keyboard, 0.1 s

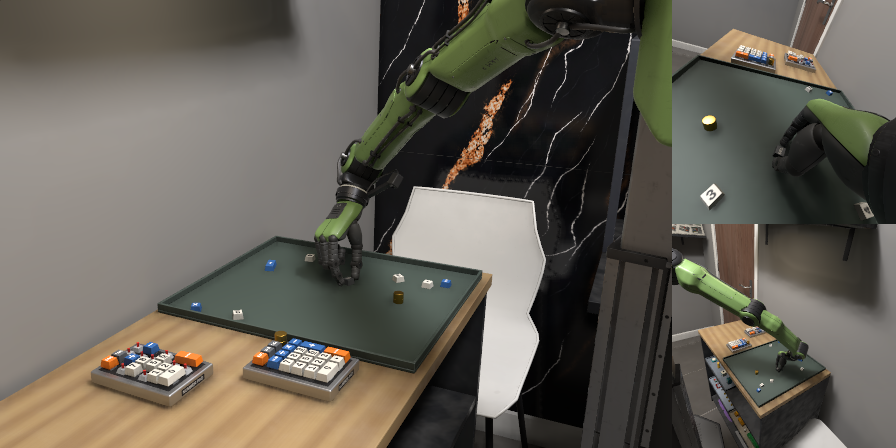R 25 479 1176, 18 97 -19, -72 0 -70, 12, tips 15 28 125, 16 65 126, 6 43 74, -10 41 66. Base. Camera 500, 0 31 95, 100 -1 0

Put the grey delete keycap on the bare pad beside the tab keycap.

-
